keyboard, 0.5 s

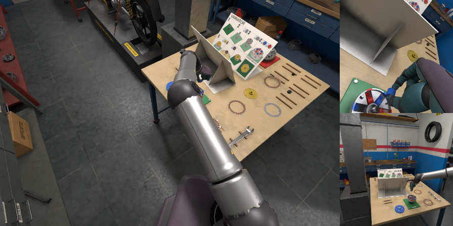R 184 727 687, 0 100 0, 90 0 44, 2, tips 15 36 124, 16 61 126, 6 44 68, -10 41 60, -22 40 55. Base. Camera 907, 0 85 53, 100 0 0

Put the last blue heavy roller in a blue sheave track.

> a19 f26 w3 q7 x2
